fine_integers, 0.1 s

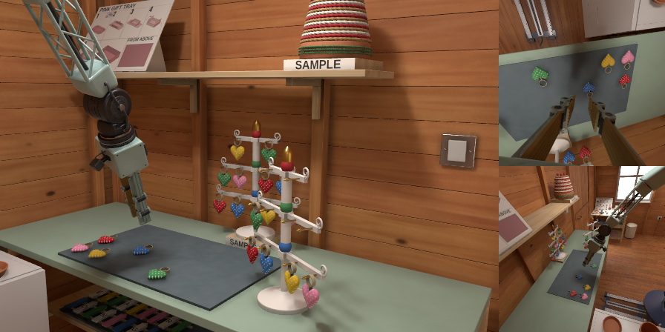R 909 231 159, 39 15 -91, 24 94 26, 36. Base. Camera 81 -736 510, 80 57 -17, 58 -81 1
90918,23091,15935,4041,27196,3029,3638,0,0,0

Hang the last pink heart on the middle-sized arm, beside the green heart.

90811,27810,14835,3350,28717,3360,3638,2,-3,-1
